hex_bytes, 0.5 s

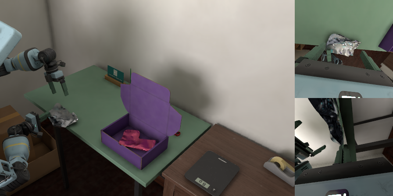R -507 988 1255, 51 2 86, 0 100 -2, 2. L -435 867 1298, 25 95 -20, 74 -31 -59, 110. Base. Camera 1000, 3 56 83, 100 -5 0

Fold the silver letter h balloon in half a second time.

83B6717DD86B7F2A84F5B800800800800800800006800800800
